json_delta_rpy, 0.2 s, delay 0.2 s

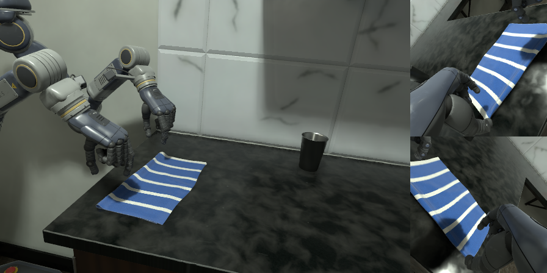R 502 -20 915, 1 -1 -100, 98 21 1, 34, tips 15 13 124, 15 80 126, 6 43 74, -10 40 66, -22 39 59. L 520 203 915, 1 0 -100, -87 49 -1, 34, tips 15 -13 125, 15 -80 126, 6 -44 75, -10 -40 66, -21 -39 59. Camera 795 -523 1219, -17 92 -36, 98 20 7

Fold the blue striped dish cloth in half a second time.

{"right": {"position": {"x": 26.2, "y": 20.7, "z": 0.2}, "rotation": {"roll": -2.0, "pitch": -3.2, "yaw": 13.2}, "grip": 0.35}, "left": {"position": {"x": 1.7, "y": -23.6, "z": 0.3}, "rotation": {"roll": 1.3, "pitch": -3.3, "yaw": -12.9}}}
